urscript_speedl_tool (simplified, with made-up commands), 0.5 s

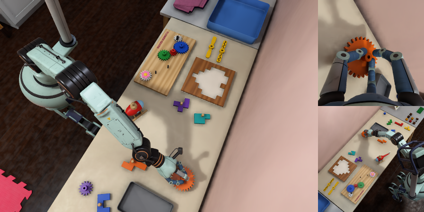R 125 920 43, 72 57 -39, -16 -41 -90, 18, tips 0 -19 147, 11 6 143, -15 11 146. Base. Camera 982, 1 92 39, 100 -2 0

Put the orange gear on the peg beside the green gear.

speedl(in_tool([0.094, -0.128, -0.141, 0.13, 0.07, -0.10]), a=5)
rq_move(248)
set_thumb([0.000, 0.000, 0.000])
set_index([0.000, 0.000, 0.000])
set_middle([0.000, 0.000, 0.000])
set_base([0.000, 0.000, 0.000])
